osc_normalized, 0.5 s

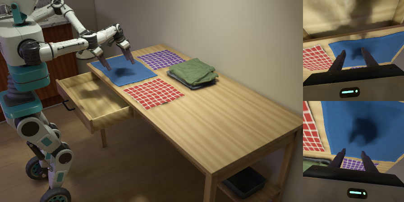R 696 -34 900, 37 0 -93, 0 100 0, 64. L 519 -33 900, 44 0 -90, -1 100 0, 64. Base. Camera -194 -1769 1771, 44 73 -53, 85 -53 -2

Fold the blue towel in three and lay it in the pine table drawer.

[0.000, 0.000, 0.000, 0.000, 0.000, 0.000, 0.01, 0.000, 0.000, 0.000, 0.000, 0.000, 0.000, 0.00, 0.414, 0.000, -0.003]
